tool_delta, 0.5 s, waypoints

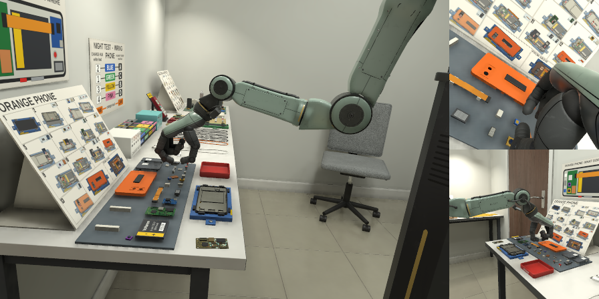R -119 308 892, 1 100 -1, -100 1 6, 7, tips 22 36 128, 24 72 130, 7 52 89, -13 49 79. Base. Camera 376, 2 27 96, 100 -8 0

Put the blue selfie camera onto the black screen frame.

R481521513499500501497t500504500i500501500m501500500r499500500 B500500500
